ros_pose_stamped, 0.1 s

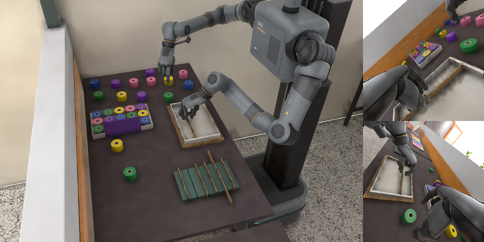R 464 -287 128, 0 -1 -100, 61 79 -1, 41, tips 17 7 124, 27 85 125, 6 44 75, -13 40 67. L 451 -48 53, 6 -1 -100, -98 20 -6, 11, tips 16 -34 123, 25 -62 125, 6 -61 124, -13 -42 59. Base. Camera 864 1023 997, -25 -72 -65, -94 34 -1
right_pose: {position: {x: 0.4643, y: -0.2866, z: 0.1276}, orientation: {x: -0.321, y: -0.947, z: 0.004, w: 0.001}}
right_gripper: {position: 0.0405}
right_thumb: {thumb_x: 0.0169, thumb_y: 0.0074, thumb_z: 0.1235}
right_index: {index_x: 0.0270, index_y: 0.0851, index_z: 0.1251}
right_middle: {middle_x: 0.0056, middle_y: 0.0438, middle_z: 0.0753}
right_ring: {ring_x: -0.0131, ring_y: 0.0399, ring_z: 0.0669}
left_pose: {position: {x: 0.4510, y: -0.0475, z: 0.0527}, orientation: {x: -0.632, y: 0.775, z: -0.023, w: 0.020}}
left_gripper: {position: 0.0109}
left_thumb: {thumb_x: 0.0164, thumb_y: -0.0338, thumb_z: 0.1234}
left_index: {index_x: 0.0249, index_y: -0.0620, index_z: 0.1247}
left_middle: {middle_x: 0.0056, middle_y: -0.0605, middle_z: 0.1244}
left_ring: {ring_x: -0.0134, ring_y: -0.0416, ring_z: 0.0592}
base: {forward: 0.0000, left: 0.0000, turn_left: 0.000}

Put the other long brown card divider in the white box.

right_pose: {position: {x: 0.4644, y: -0.2865, z: 0.1275}, orientation: {x: -0.321, y: -0.947, z: 0.004, w: 0.001}}
right_gripper: {position: 0.0403}
right_thumb: {thumb_x: 0.0170, thumb_y: 0.0078, thumb_z: 0.1235}
right_index: {index_x: 0.0269, index_y: 0.0853, index_z: 0.1251}
right_middle: {middle_x: 0.0056, middle_y: 0.0438, middle_z: 0.0747}
right_ring: {ring_x: -0.0130, ring_y: 0.0399, ring_z: 0.0662}
left_pose: {position: {x: 0.4599, y: -0.0220, z: 0.0628}, orientation: {x: -0.632, y: 0.774, z: -0.022, w: 0.020}}
left_gripper: {position: 0.0140}
left_thumb: {thumb_x: 0.0164, thumb_y: -0.0326, thumb_z: 0.1235}
left_index: {index_x: 0.0246, index_y: -0.0617, index_z: 0.1248}
left_middle: {middle_x: 0.0056, middle_y: -0.0614, middle_z: 0.1244}
left_ring: {ring_x: -0.0134, ring_y: -0.0401, ring_z: 0.0652}
